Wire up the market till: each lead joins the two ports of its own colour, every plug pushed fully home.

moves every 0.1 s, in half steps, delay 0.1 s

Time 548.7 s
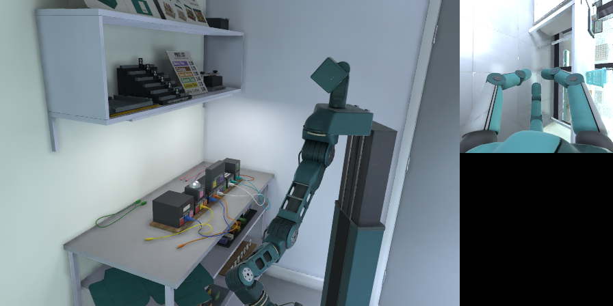C518 R536698417526561425429460443020t500481652i516509652m484509652e549650501

B500500426
R500500502500502500500 B500500423
R500500502 B500500420
B500500418
B500500418
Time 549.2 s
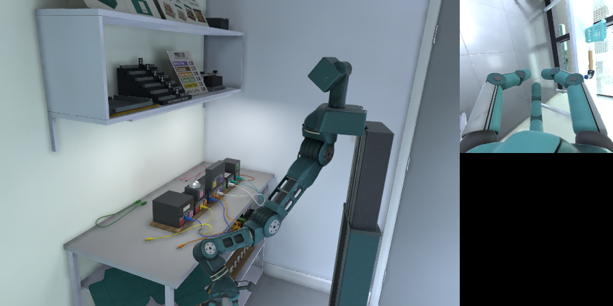C518 R499698443502561421415460467020t500481652i516509652m484509652e537650520

B500500417
B500500416
B500500416
B500500417
B500500418
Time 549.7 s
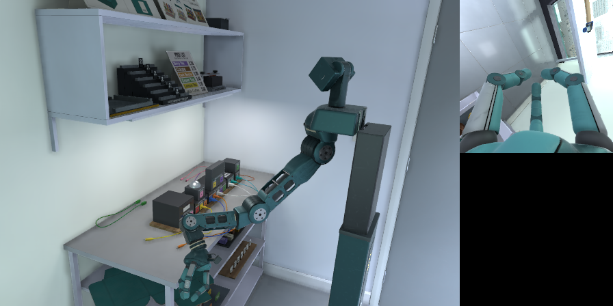C518 R469698483477561424409460495020t500481652i516509652m484509652e529650543

B500500421
B500500423
B500500426
B500500429
B500500433
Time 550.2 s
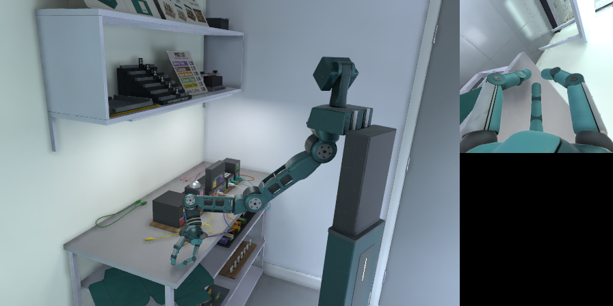C518 R454698526456561434411460522020t500481652i516509652m484509652e529650567

B500500437
R500500498 B500500442
B500500447
B500500453
B500500459
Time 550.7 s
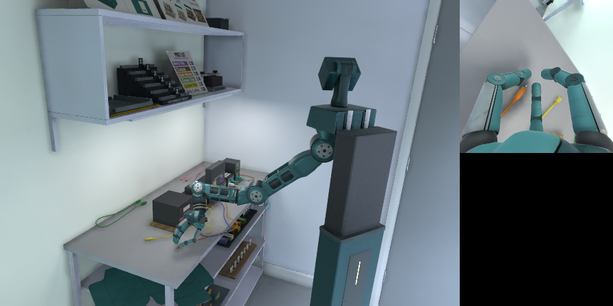C518 R451698561442561445418460542020t500481652i516509652m484509652e534650584

B500500465
R500500498 B500500471
B500500477
B500500483
R500500498500498500500 B500500490
